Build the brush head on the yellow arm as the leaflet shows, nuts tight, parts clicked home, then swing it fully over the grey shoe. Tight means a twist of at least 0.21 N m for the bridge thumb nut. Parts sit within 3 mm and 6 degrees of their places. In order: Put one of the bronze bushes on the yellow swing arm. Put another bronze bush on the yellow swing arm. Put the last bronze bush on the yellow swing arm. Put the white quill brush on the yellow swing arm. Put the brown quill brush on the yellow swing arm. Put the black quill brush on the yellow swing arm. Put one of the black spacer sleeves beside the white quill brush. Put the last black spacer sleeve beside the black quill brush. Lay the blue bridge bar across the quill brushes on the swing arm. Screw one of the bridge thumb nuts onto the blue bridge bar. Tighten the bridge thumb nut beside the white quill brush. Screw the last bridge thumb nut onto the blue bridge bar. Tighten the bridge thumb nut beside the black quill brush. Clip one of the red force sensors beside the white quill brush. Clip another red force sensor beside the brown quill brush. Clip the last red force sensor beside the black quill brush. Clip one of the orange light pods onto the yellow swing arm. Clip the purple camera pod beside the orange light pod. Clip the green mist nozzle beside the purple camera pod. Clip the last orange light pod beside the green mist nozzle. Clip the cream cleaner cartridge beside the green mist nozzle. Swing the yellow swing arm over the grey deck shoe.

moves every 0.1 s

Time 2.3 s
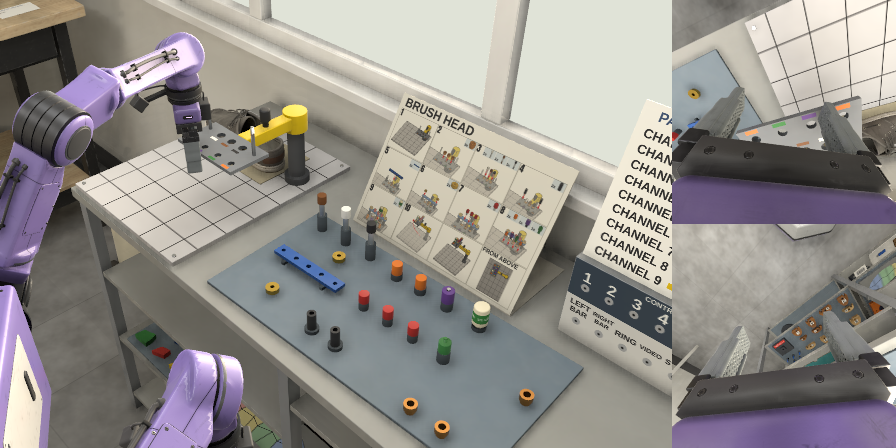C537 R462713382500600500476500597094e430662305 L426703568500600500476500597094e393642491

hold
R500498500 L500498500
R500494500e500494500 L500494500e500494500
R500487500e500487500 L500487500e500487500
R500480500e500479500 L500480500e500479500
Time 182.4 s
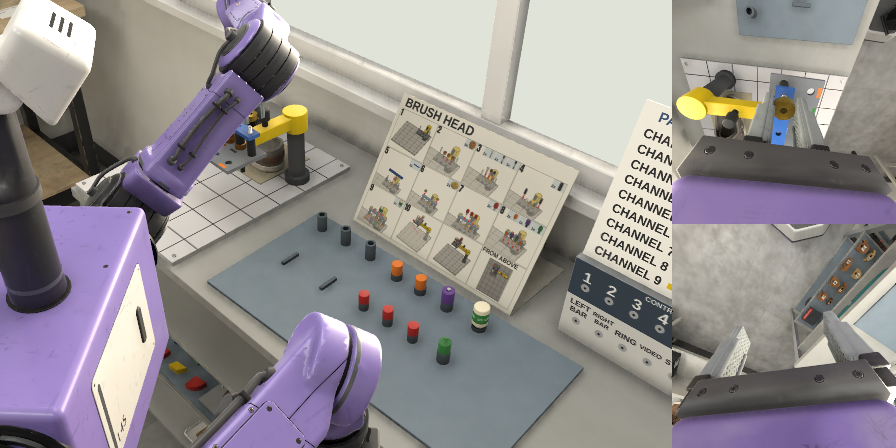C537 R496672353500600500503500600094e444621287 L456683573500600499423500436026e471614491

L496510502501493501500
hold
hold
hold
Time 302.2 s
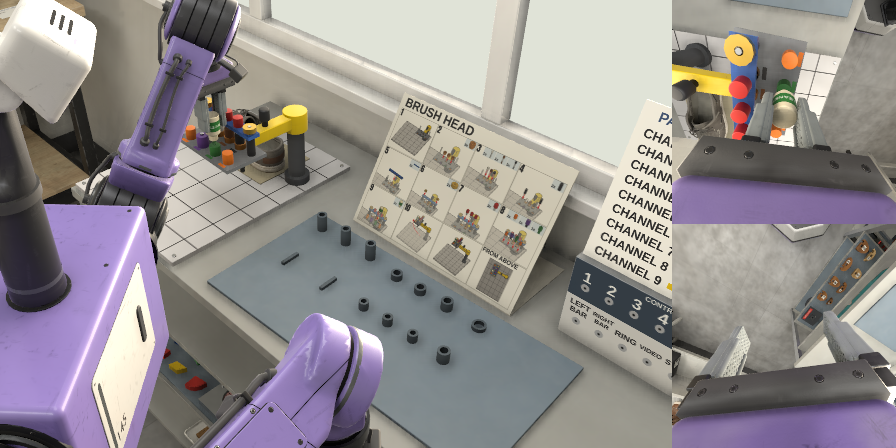C537 R496672353500600500503500600094e444620287 L436689574500600500426500433029e451603498

hold
L500501500
L500502499
L500504499
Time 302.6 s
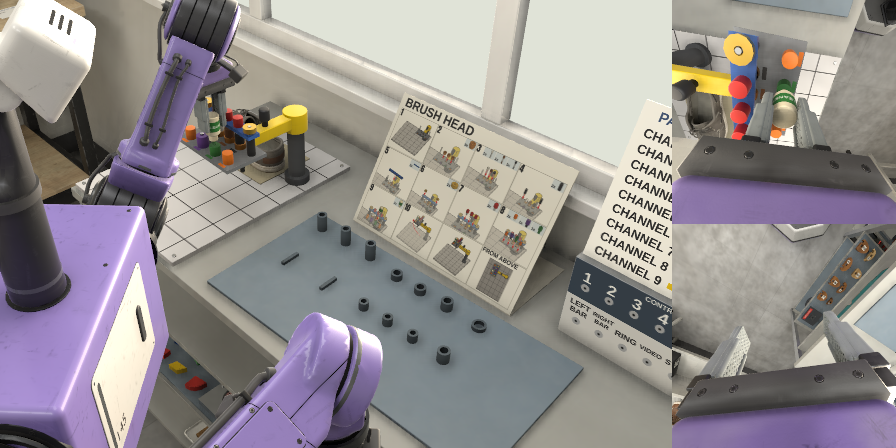C537 R496672353500600500503500600094e444620287 L436689574500600500426500433029e451603498

L500505499
L500506500
L500507500
L500508500
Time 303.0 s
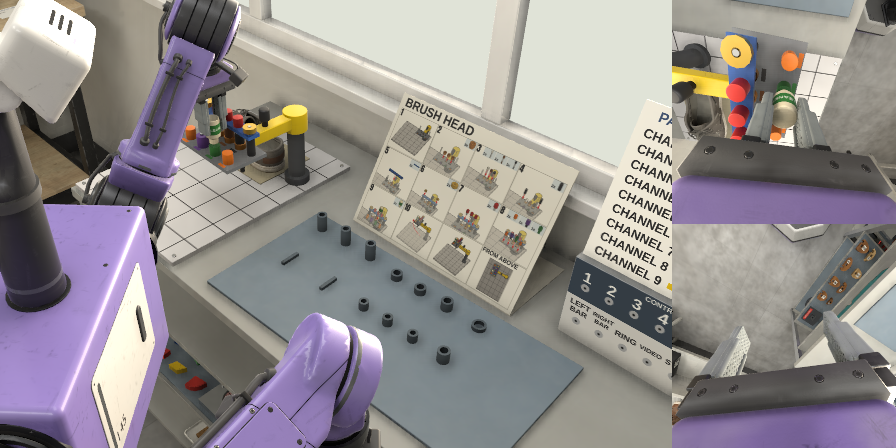C537 R496672353500600500503500600094e444620287 L436690574500600500426500433029e451603498

L500509500
L500511500
L500512500
L500513500
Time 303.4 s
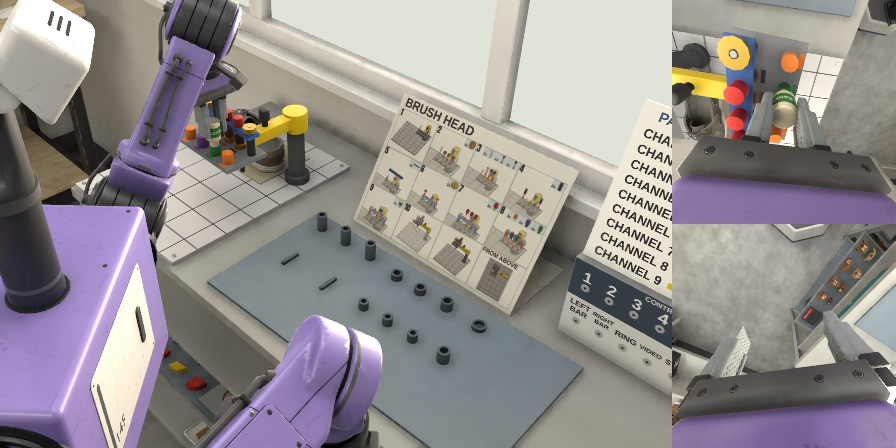C537 R496672353500600500503500600094e444620287 L436692574500600501426501433029e452604499

L500512500
L500514500
L500502503500500500500
L500502502499500500500
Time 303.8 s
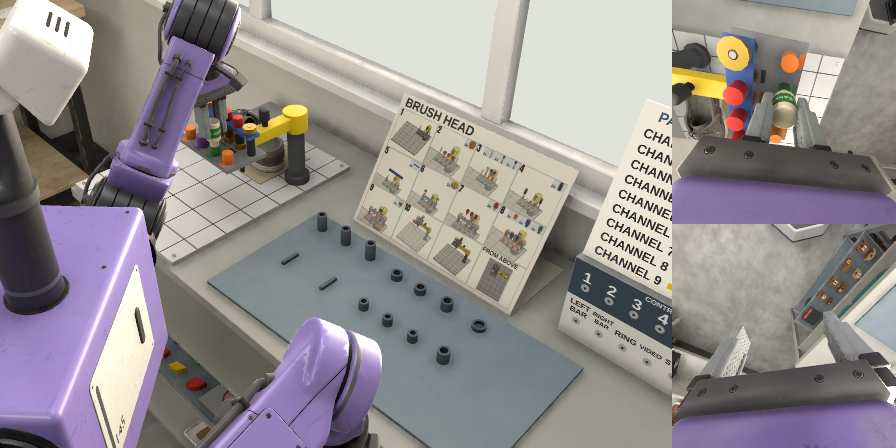C537 R496672352500600500503500600094e445620287 L436692574500600502426501433029e452604499

hold
L500502501
hold
hold
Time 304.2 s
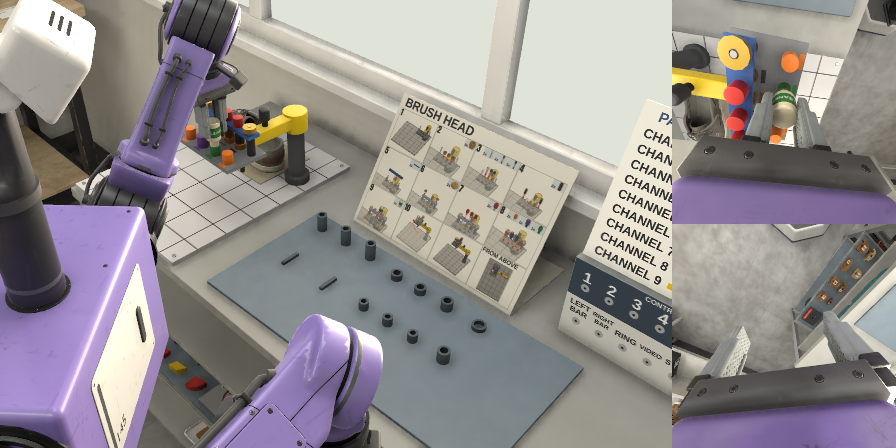C537 R496672353500600500503500600094e444620287 L436692574500600501426501433029e451603499

hold
L500500500
L500497500
hold
hold
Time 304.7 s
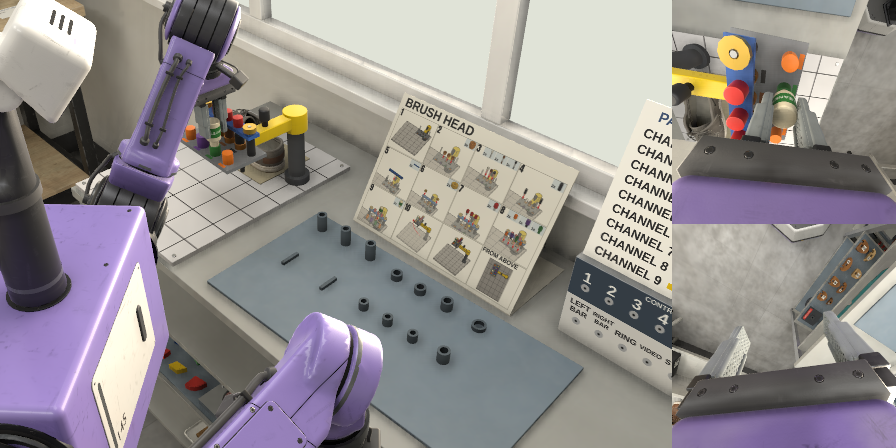C537 R496672353500600500503500600094e444620287 L436692574500600500426500433029e451603498

L500497500500500500500
hold
hold
L500500500
L500502499500500500512
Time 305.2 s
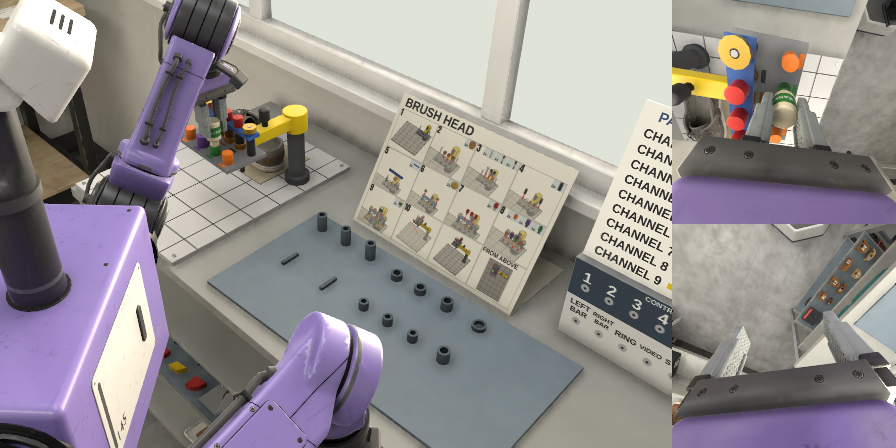C537 R496672353500600500503500600094e444620287 L436692574500600500426500433029e451603499

hold
hold
hold
L499499500500500500503
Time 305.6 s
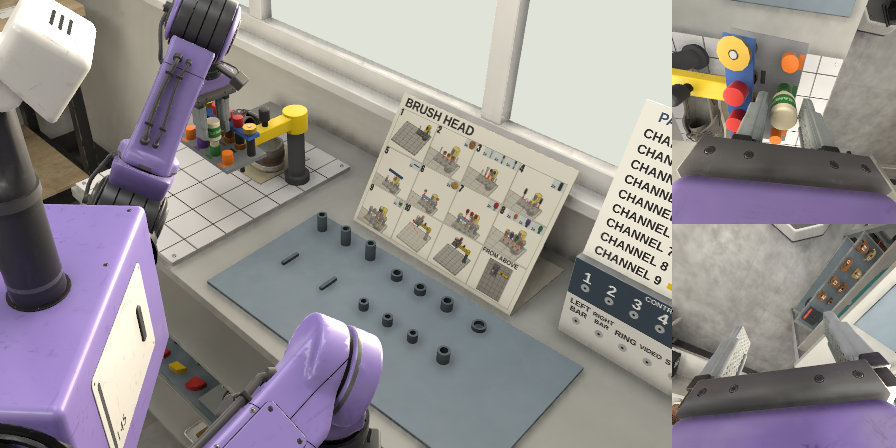C537 R496672353500600500503500600094e444620287 L436692574500600500426500433044e451603499

L499491500
L500480500501500501500
L503470503502498503500
L507465507504495506500
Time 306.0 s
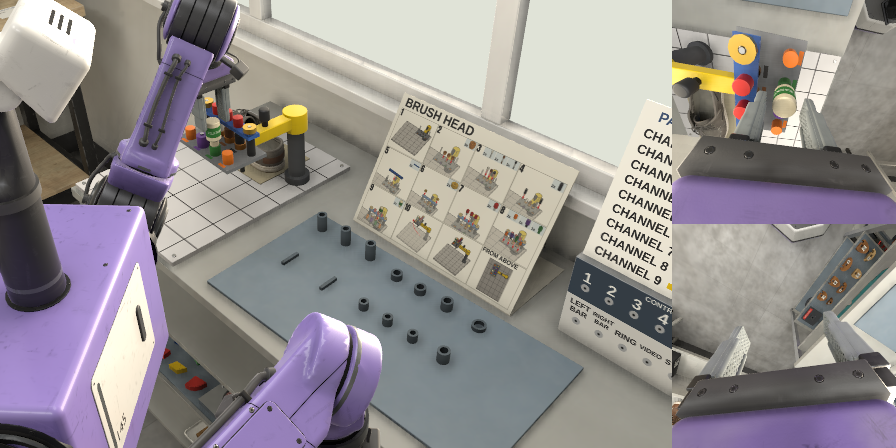C537 R496672353500600500503500600094e444620287 L437685575498600501427500432044e451602497

L517469515506492509500
L528478523509490512500
L538489528510488514500
L542497531511488515500
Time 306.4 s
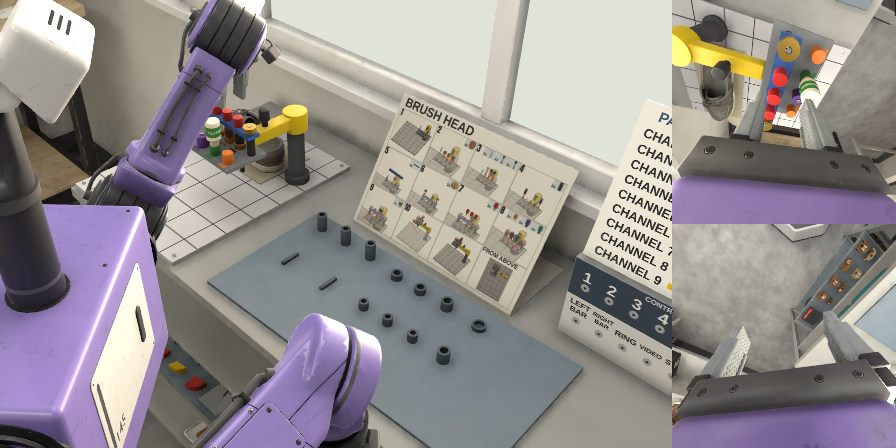C537 R496672353500600500503500600094e444620287 L447678582483598510436497423044e460606494

L543503532511488515500
L541508532511488515500
L537515531511487515500
L531522530511487515500
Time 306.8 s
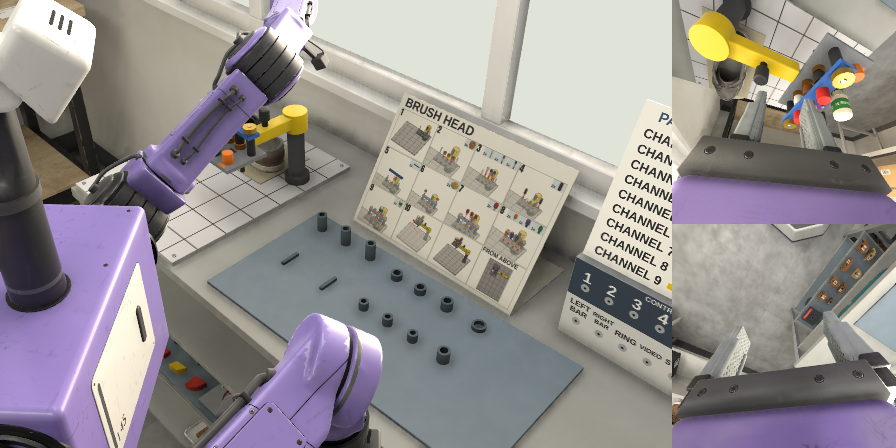C537 R496672353500600500503500600094e444620287 L461681593462591518450496414044e472620499

L517530528511488514500
L502537525510490512500
L489539519507493508500e508538514
L482535514504497504500
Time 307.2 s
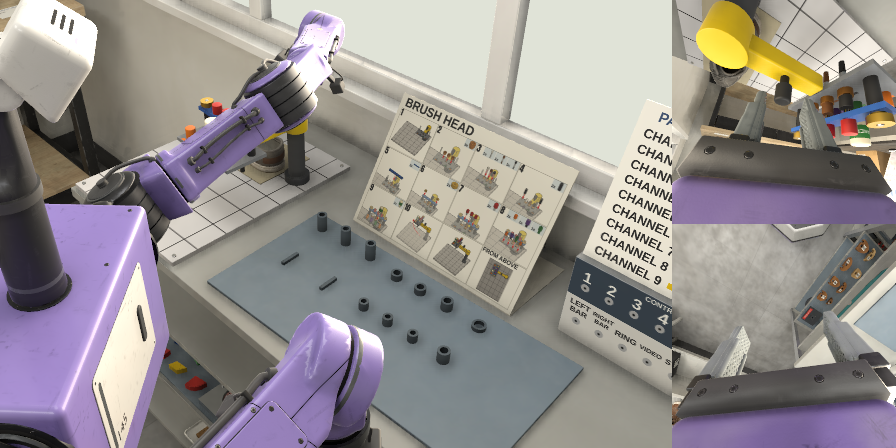C537 R497672353500600500503500600094e444620287 L463692601448583522460499408044e476636507

L483527509
L487519505
L492510502
hold
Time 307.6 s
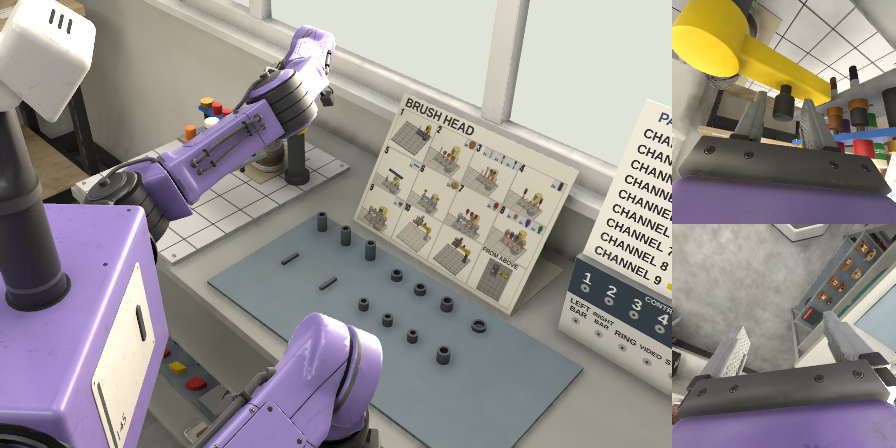C537 R496672353500600500503500600094e445620287 L457700604447582523460500408044e477641509

hold
L500500500
hold
L500500500500500500460
L500500500500500500460
L500500500500500500460
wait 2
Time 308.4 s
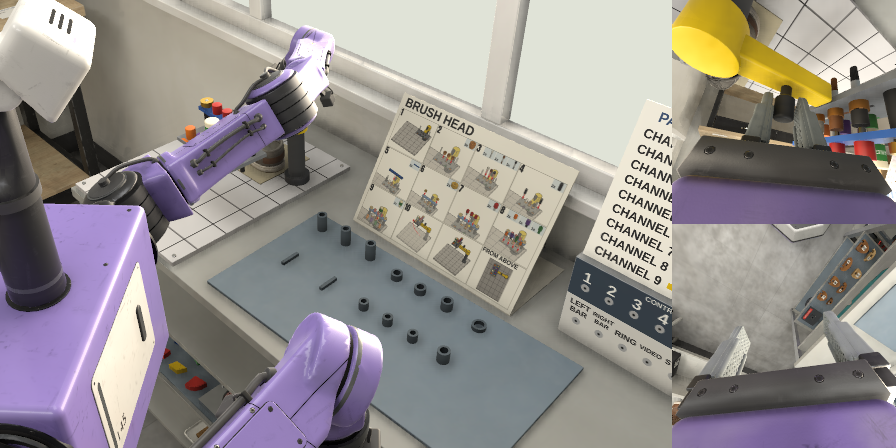C537 R496672353500600500503500600094e445620287 L457700604448582523460500408023e477641509

L500500500500500500471
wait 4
L499499501500502500500
L498499502500504500500
L496499505500507500500
L495498507500511500500
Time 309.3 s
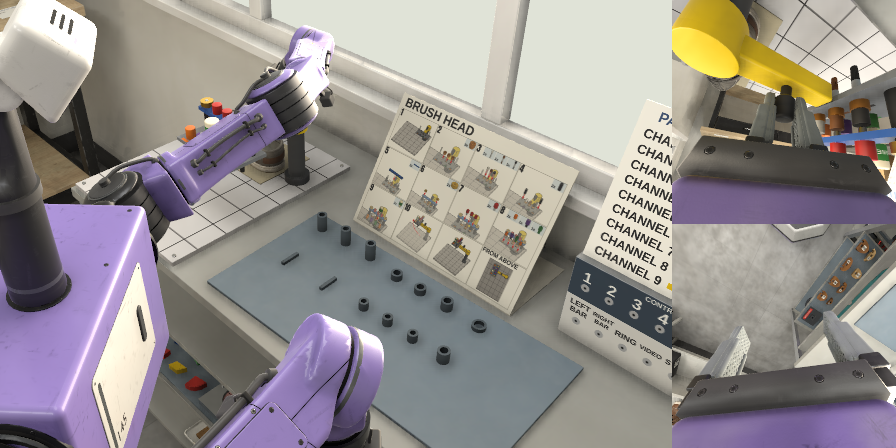C537 R497672353500600500504500600094e444620287 L457700604448582524458500409024e477640509

L493499511501515500500
L493499513501518500500
L492499516501520500500
L493499517501521500500
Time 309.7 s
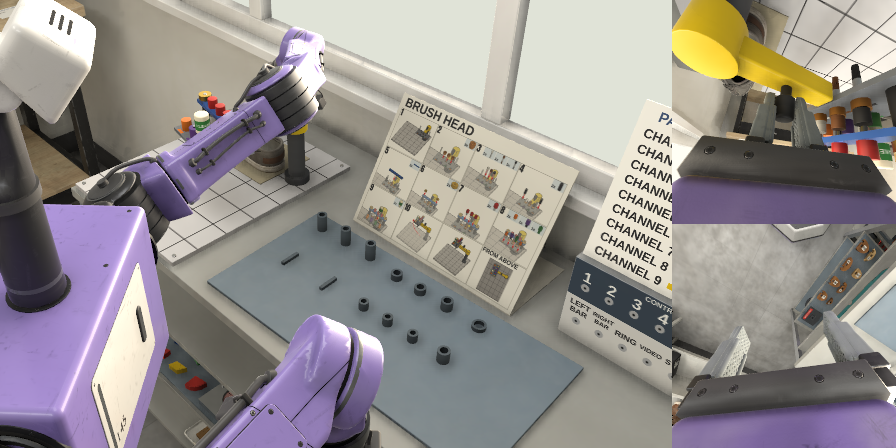C537 R496672353500600500504500600094e444620287 L455700607454582533441499420024e477638507

L494499518501521500500
L495499519501522500500
L496499520501522500500
L497499520501522500500
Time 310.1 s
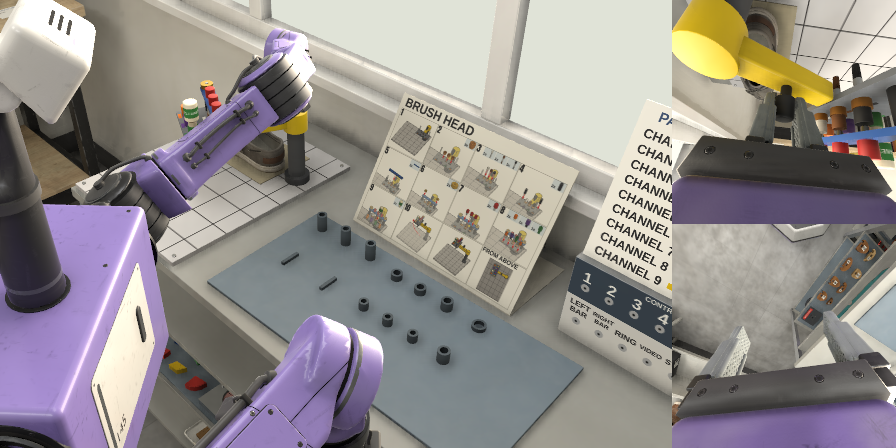C537 R496672353500600500503500600094e445620287 L453700612463582543423499436024e474633508

L498499520501521500500
L500499520501521500500
L501499520501521500500e481488511
L503499521501522500500e478489512
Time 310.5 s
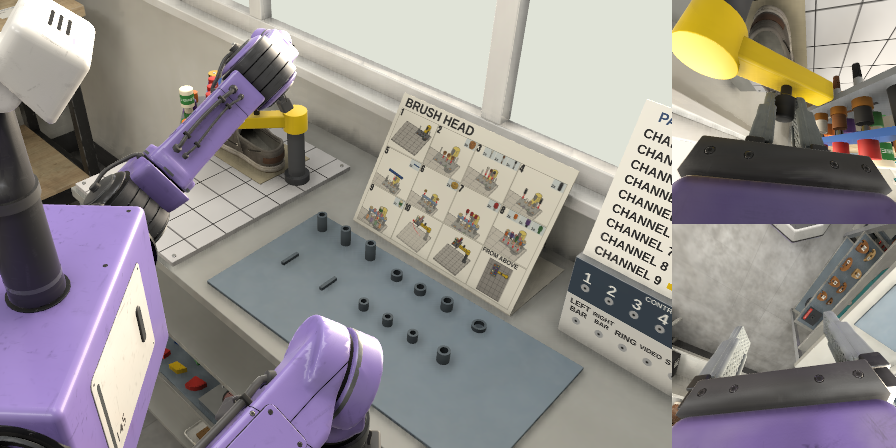C537 R496672353500600500503500600094e445620287 L453700619478582552408499462024e468628511

L504499521501522500500
L505499520501522499500
L507499520501521499500
L508499519501521499500
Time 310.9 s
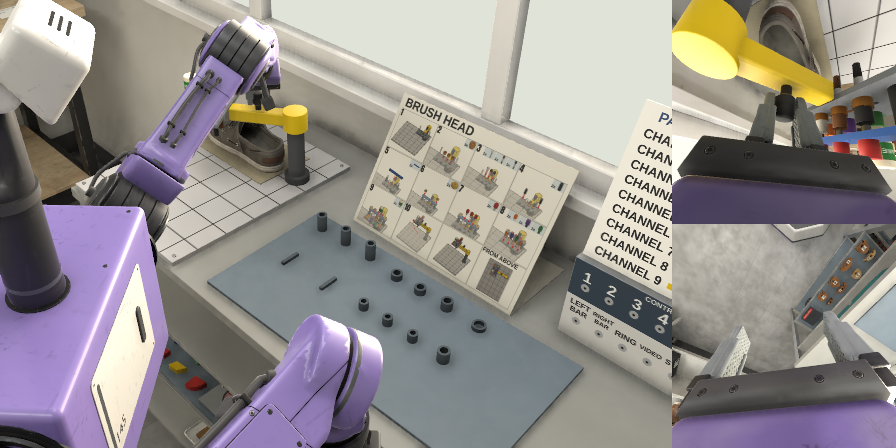C537 R496672353500600500503500600094e445620287 L454700625493583556401499488024e458624516

L510499519501522499500
L511499518501522499500
L512499517501521499500
L512498516501519499500
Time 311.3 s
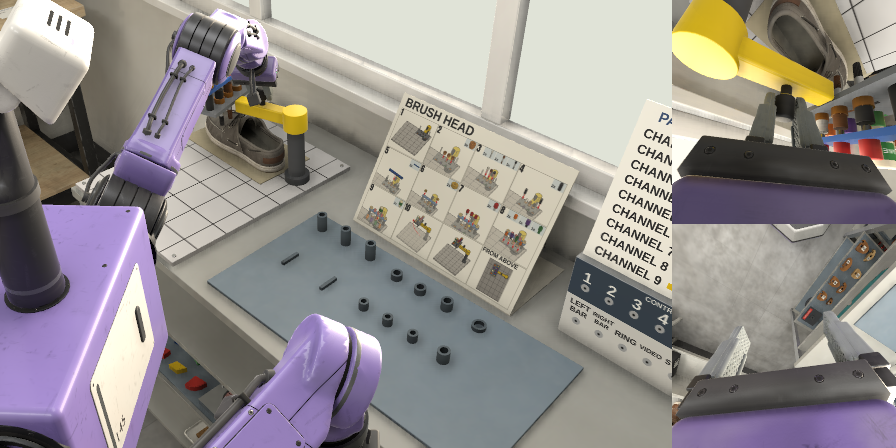C537 R496672353500600500503500600094e445620287 L456700629507583556401499512024e447623522

L512498514501518499500e481509513
L512498513502516499500e487510511
L511498511502514499500e491510509
L511498509502511499500e493509507
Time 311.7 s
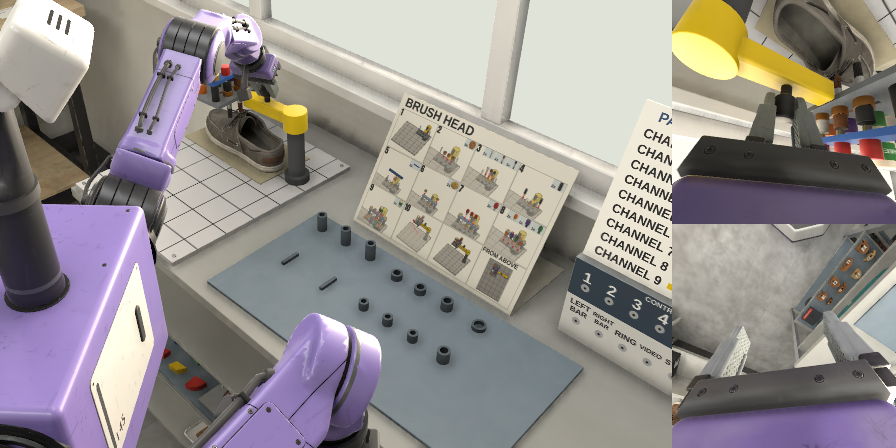C537 R496672353500600500503500600094e445620287 L460700633520583552407500536024e441626526

L510498508502509499500e496509506
L509498507501507499500e498508505
L508498506501506499500e500507504
L507498505e501505502
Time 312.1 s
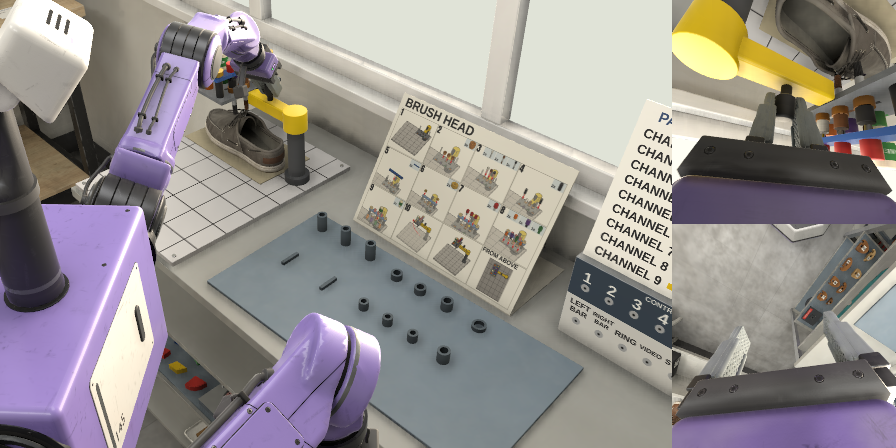C537 R496672353500600500503500600094e445620287 L461700635525583550410500545024e440629528

L507498505502503499500e500504502
hold
hold
hold
L504499503502497499500
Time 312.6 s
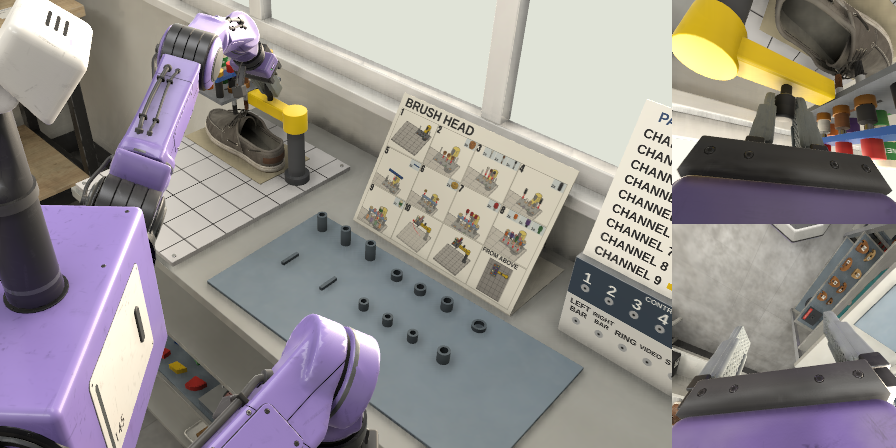C537 R496672353500600500503500600094e445620287 L461700635526583550411500546024e440630528

L502499501502493499500
L501499501502492499500
L502499500501494499522
hold
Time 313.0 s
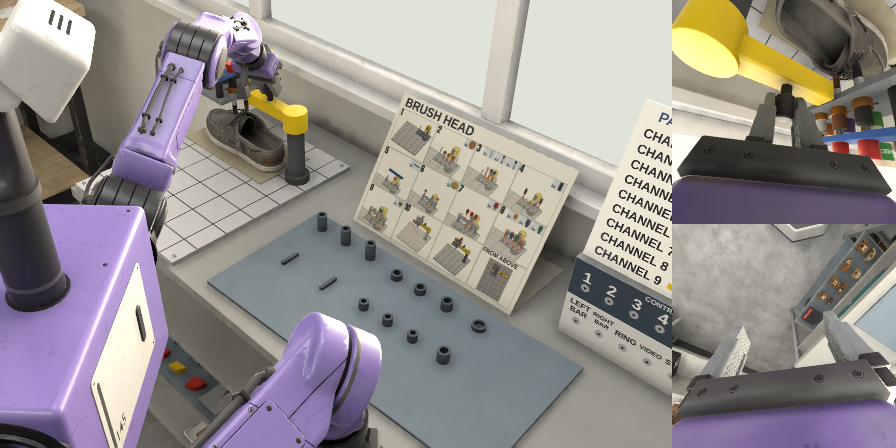C537 R496672353500600500504500600094e444620287 L461700635523582552409500540036e442628527

hold
hold
L499499500
L497495497
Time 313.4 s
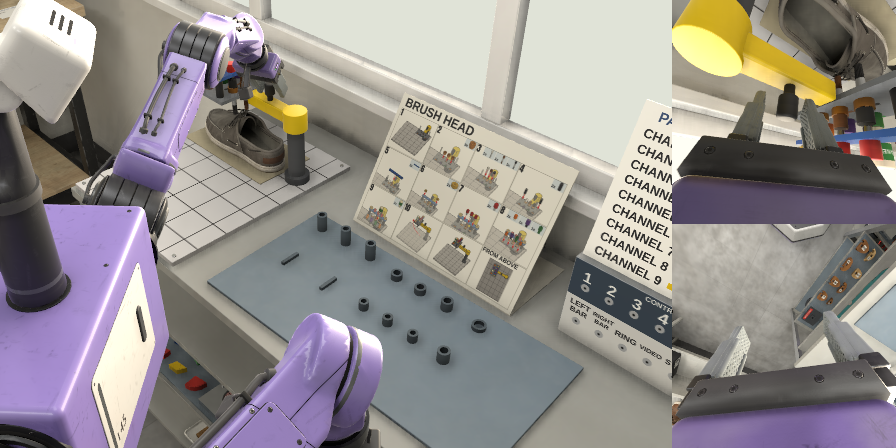C537 R496672353500600500504500600094e444620287 L462700635523582553408500539046e442628526

L496489493
L495481488e505481488
L493473483500500500525e506476483
L492464479e509471477
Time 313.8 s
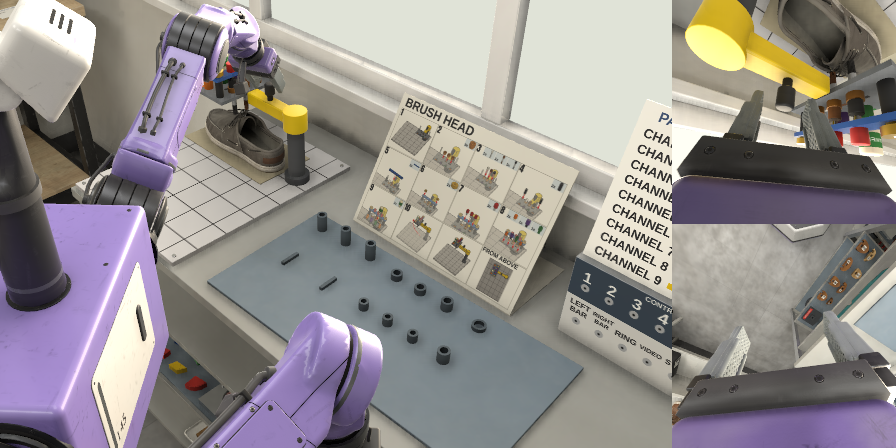C537 R496672353500600500503500600094e445620287 L460695632523582553408500539051e443622523

L490457476500500500528e508469473
L490455477e508471473
L490458479e509477475
L493467484e507484480
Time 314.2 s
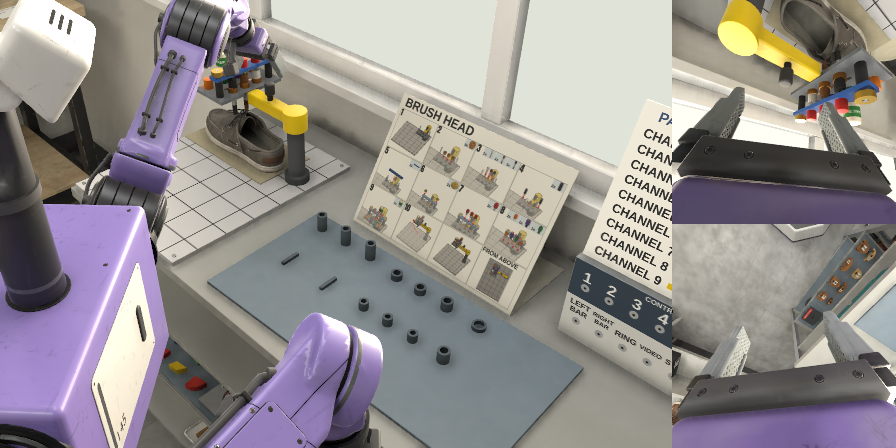C537 R496672353500600500503500600094e445620287 L457679623523581553408500539094e446612513

L495476488
L498487493
hold
hold
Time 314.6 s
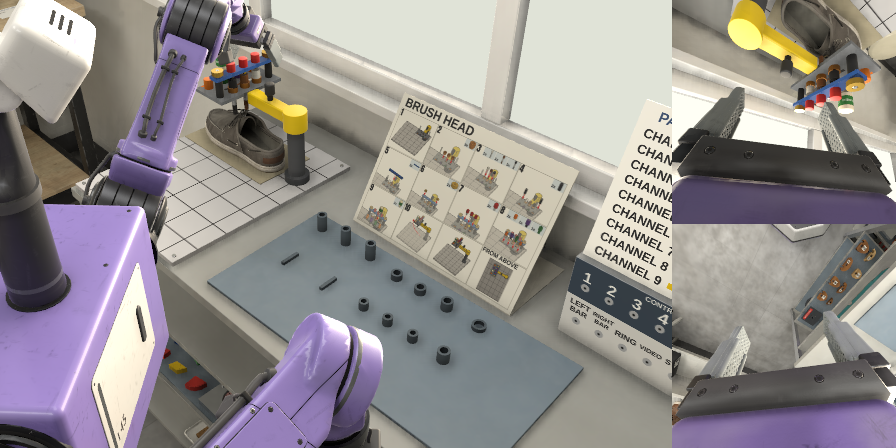C537 R496672353500600500503500600094e445620287 L456673620523582553408500539094e447609509

hold
hold
hold
hold
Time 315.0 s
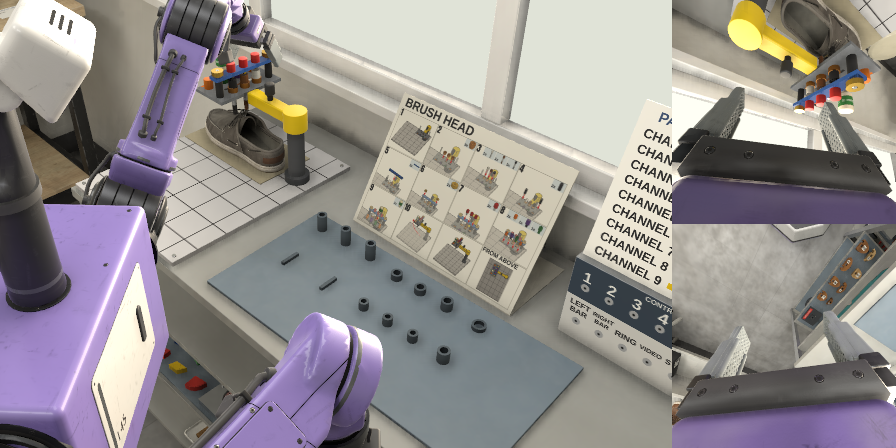C537 R496672353500600500503500600094e444620287 L456673620523582553408500539094e447609509

hold
hold
hold
hold
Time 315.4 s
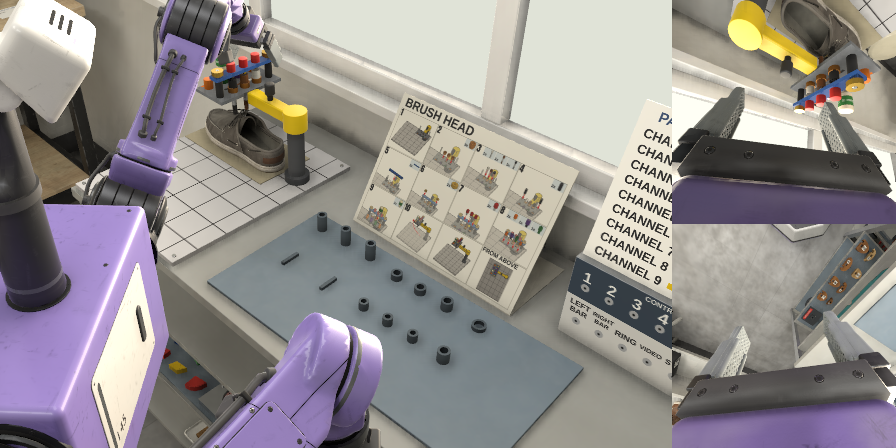C537 R496672353500600500503500600094e444620287 L456673620523582553408500539094e447609509

done
